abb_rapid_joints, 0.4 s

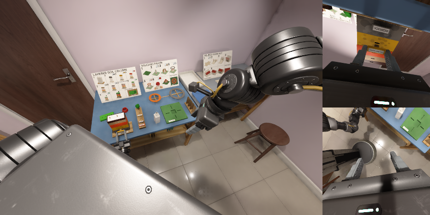R joints 108 9 -86 122 -68 12 -66, 373 34 482, -3 33 -94, 100 8 0, 74. L joints -11 1 1 50 67 41 47, 313 491 78, 69 70 21, -71 70 0, 49. Torso joints 928. Base. Head 28 50. Camera 119 36 840, 57 30 -77, 47 -88 0
T_ROB_R: MoveAbsJ [108.1,9.5,-85.9,122.0,-67.7,11.7,-65.9], vmax, fine, tool0;
T_ROB_R: g_MoveTo 74.0;
T_ROB_L: MoveAbsJ [-10.9,1.1,0.7,50.3,67.3,41.0,47.4], vmax, fine, tool0;
T_ROB_L: g_MoveTo 48.6;
Set_torso [928.4];
Set_base [0.0,0.0,0.0];
Set_head [27.9,49.9];

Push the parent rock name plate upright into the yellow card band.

T_ROB_R: MoveAbsJ [108.1,9.5,-85.9,122.1,-67.6,11.7,-65.9], vmax, fine, tool0;
T_ROB_L: MoveAbsJ [-10.7,1.5,0.7,50.4,67.0,40.4,47.1], vmax, fine, tool0;
T_ROB_L: g_MoveTo 47.1;
